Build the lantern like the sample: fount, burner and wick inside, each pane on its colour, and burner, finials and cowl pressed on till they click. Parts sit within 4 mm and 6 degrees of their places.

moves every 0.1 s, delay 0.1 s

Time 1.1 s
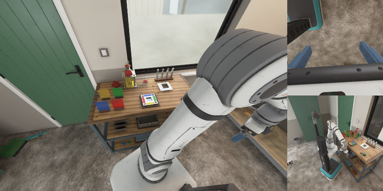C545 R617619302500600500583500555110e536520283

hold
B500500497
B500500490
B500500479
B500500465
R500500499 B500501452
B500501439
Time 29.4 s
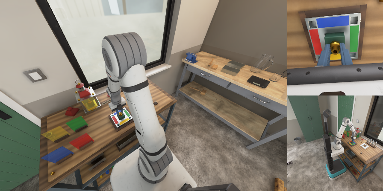C545 R452657358501600498580501559026e486526312

R500496500
R501488500
R507483503500500500503
R517483509
R529489516
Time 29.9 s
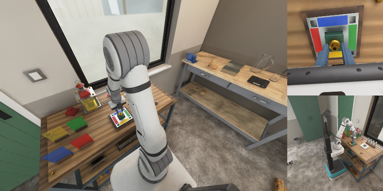C545 R453653359500600499580501559028e488525309

R541496521
R548502525501500500500
R551505527
R552506527
R553506527
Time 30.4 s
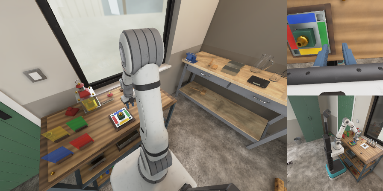C545 R474651370499600499580501559031e497524312

R553507527
R552507528
R552507528501500499500
R553506527
R550507526
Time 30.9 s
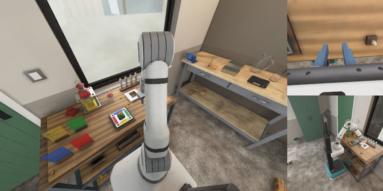C545 R502654385499600500580501559031e508527322

R545510524
R536512519
R525513513
R514512508501500500500
R506510504
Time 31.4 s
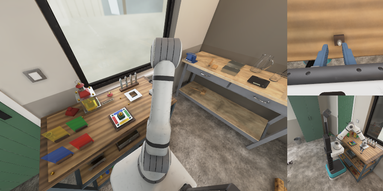C545 R524659396499600500580501559031e517533332

R502506501
R501503500
hold
hold
hold
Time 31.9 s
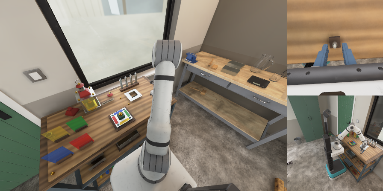C545 R525662397499600501580500560031e518535335

R500507499
R500514498
R500514498
R500509499500500500469
R500505500
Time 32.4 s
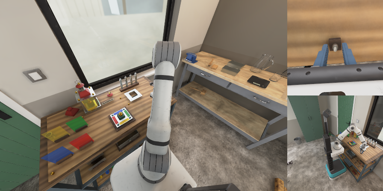C545 R525667396499600500580500560031e519537337

hold
hold
R500500500
hold
hold
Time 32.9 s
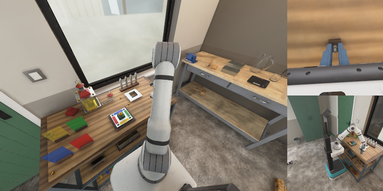C545 R525668397499600501580500560013e519538338

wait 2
R500492500
R499483499
R493476495
R483475490
R468477484
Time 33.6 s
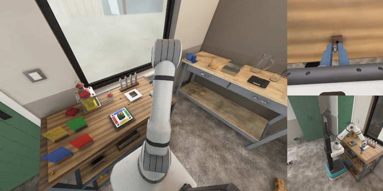C545 R523661395499600501580500560013e518534334

R455481477
R448485473
R446487471
R445488471
R444488471
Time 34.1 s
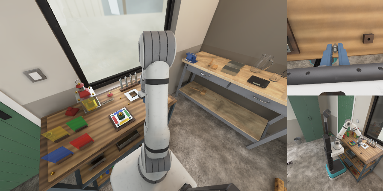C545 R498652382500600501580499560013e507526320

R444488472
R445488472
R445488471
R446489471
R451494474
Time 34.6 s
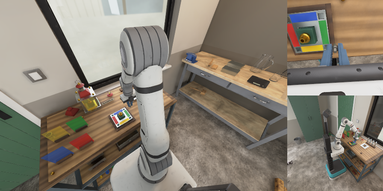C545 R469645366500600501580499560013e498522307

R458499479
R471505486
R483509492
R493510497
R498507499
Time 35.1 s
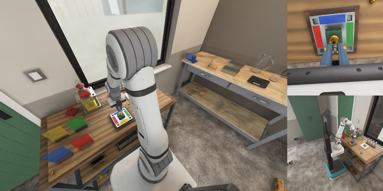C545 R453647358500600501580500560013e492522304

R500503500
R500501500
hold
hold
R500501499
R501502499
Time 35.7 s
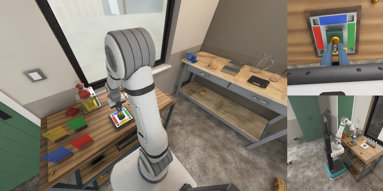C545 R452648358500600500580500560013e491523305

R501504499
R500505500
R500506500
R500506500
R500506500
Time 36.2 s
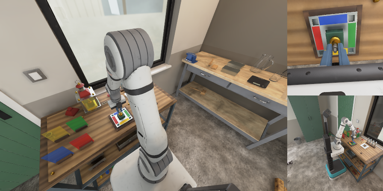C545 R453651357500600500580500560013e490523307

R500505500
R500504500
R500503500
hold
hold
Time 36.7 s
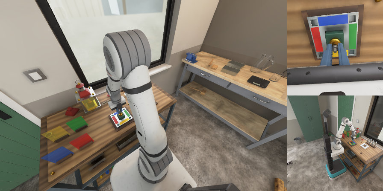C545 R452653357500600501580500560013e488524308

hold
R500500499500500500513
hold
hold
hold
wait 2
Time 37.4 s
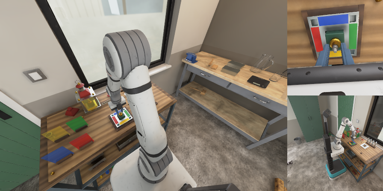C545 R452653357500600501580500560026e488524308

R501495500
R501486500
R501479506501500500509
R503475516
R506476531501500501500
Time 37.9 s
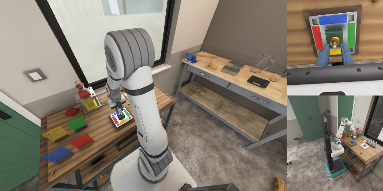C545 R453648358500600501580500560026e491523305

R510481546502500502500
R512486556503500502500
R512490560503500502500
R513491561504500502500
R513491561504500502500
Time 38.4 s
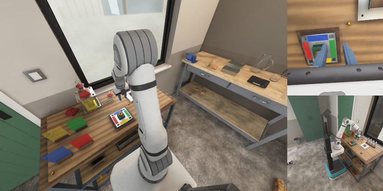C545 R458639383496600504580500559035e493525313

R513490561504500502500
R513490561504500502500
R513491561504500502500
R513491560504500503500
R513491560504500503500
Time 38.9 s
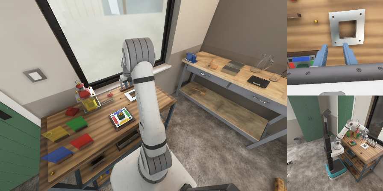C545 R464633416492599511580500560035e494534331

R513490561504500502500
R513490561504500502500
R512491561504500502500
R512492559504500502500
R511494556504500502500
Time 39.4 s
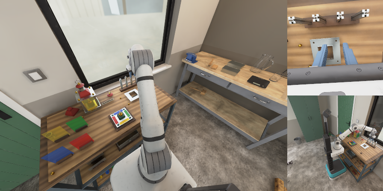C545 R471628449488598516580500560035e496550350

R510499547503500502500
R507504534502500502500
R504507521502500501500
R501507510
R500505503
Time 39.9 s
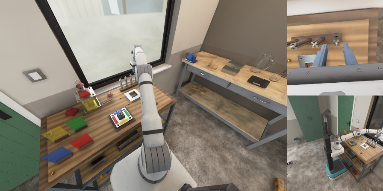C545 R476629470485597520580500560035e498574367

hold
hold
hold
hold
R500500500
R500503499
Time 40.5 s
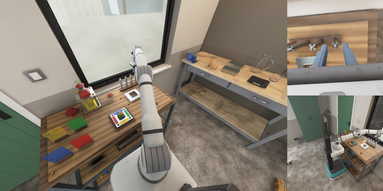C545 R476630471485597521580500560035e498575367

R500508499
R500513499
R500518499
R500519499
R500517499
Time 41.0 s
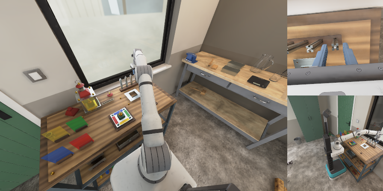C545 R476637471485597521580500560035e498574367

R500513500
R500509500
R500506500500500500466
R500503499
hold
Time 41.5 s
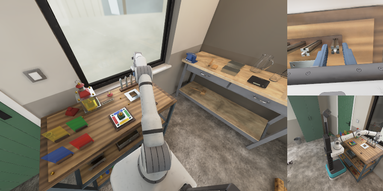C545 R476642471485597521580500560028e498575368

R500500500
hold
hold
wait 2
R500492500
R500484499
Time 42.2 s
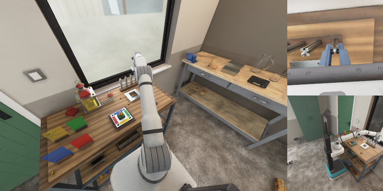C545 R475643471485597521580500560015e498575368

R500478498
R499476494500498500500
R495479482500492500500
R492484467500486500500
R489489453500479500500
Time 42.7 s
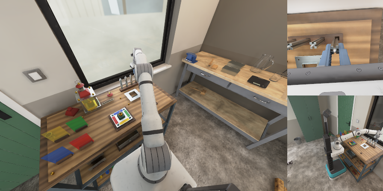C545 R475633467483597520577500564015e498569364

R487494444500474500500
R487497441499472500500
R487498441499471500500
R487499441499471500500
R486499440499471500500
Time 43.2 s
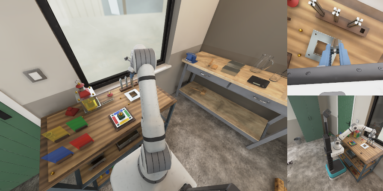C545 R468629439476596511540499592015e499545346

R487499440499471500500
R487499441499471500500
R487499441499471500500
R487499441499471500500
R488500441499471499500
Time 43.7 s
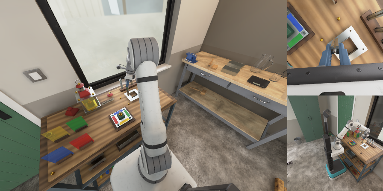C545 R461629407474596497487499599015e498531328

R489501444499472499500
R490504452499477500500
R492508461499482500500
R495511475499489500500
R497511488499495500500
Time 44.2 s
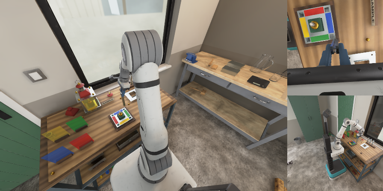C545 R456631379478597485444500583015e497525315

R499509496
R500506499
R500503500
hold
hold
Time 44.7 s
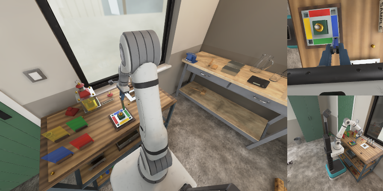C545 R455635376479596483440501580015e496525315

hold
R500501499
R501503499500499500500
R501504499
R500504500
R500506500
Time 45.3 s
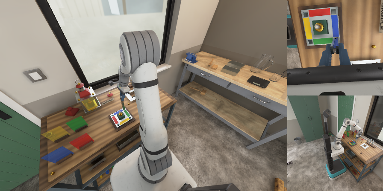C545 R455637375479596483440501580015e496526316

R500508501
R501509501
R501508501501500500500
R501506501
R500503501
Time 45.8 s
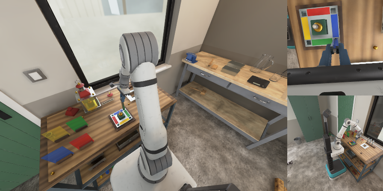C545 R455641376479596483440501580015e495527318

R500502501
hold
hold
hold
R501500501501500500513
hold
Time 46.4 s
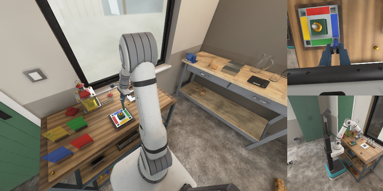C545 R455642376479596483440501580015e494527319

hold
hold
R499495500
R500487500
R500477500500500500506
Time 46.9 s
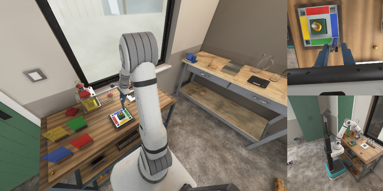C545 R455640376479596484440500580028e495527318

R500469501500501500500
R501468510500505500500
R502476524500511499500
R504486539500518498500
R504494550501525498500
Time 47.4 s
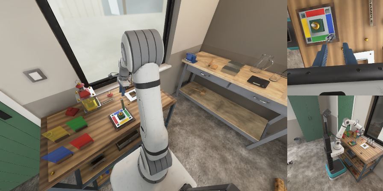C545 R456626383478597487450500586034e497525314

R505497556501530498500
R506499558501531498500
R506500559501531498500
R506500558501531498500
R507500558501532497500
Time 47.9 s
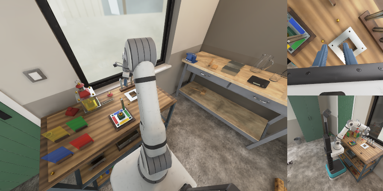C545 R458625413478598500503501600034e496532329

R507501558500532497500
R506501558500531498500
R506500558500531498500
R507501555499530498500
R506504551499528498500
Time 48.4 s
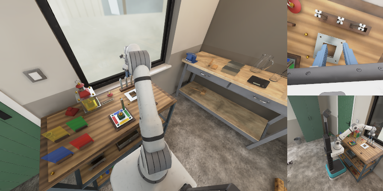C545 R462625445486599509558500582034e493549349

R505508542500523498500
R503510530500515499500
R502509518500508500500
R501509509
R500506503501501500500
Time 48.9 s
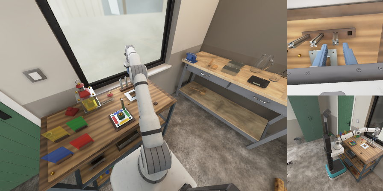C545 R464629462492599511580500560034e491573364

R500502500
hold
hold
hold
R500504499500501500500
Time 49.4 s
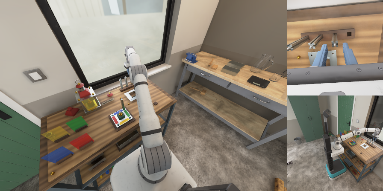C545 R464631462492599511580500560034e490573365

R500509498
R500515499
R500518499
R500518499
R500514499
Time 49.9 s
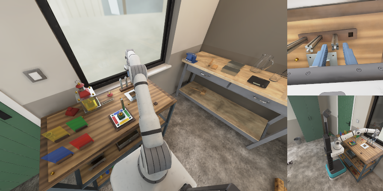C545 R464638462492599511581500559034e490573365

R500510500
R500507500500500500466
R500504500
R500501500
hold
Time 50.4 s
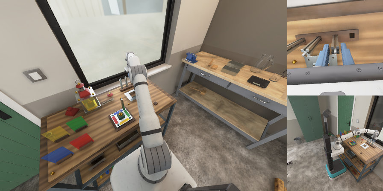C545 R464642462492599511581500559021e490574365

hold
hold
hold
R500493499
R500485499
R501477498
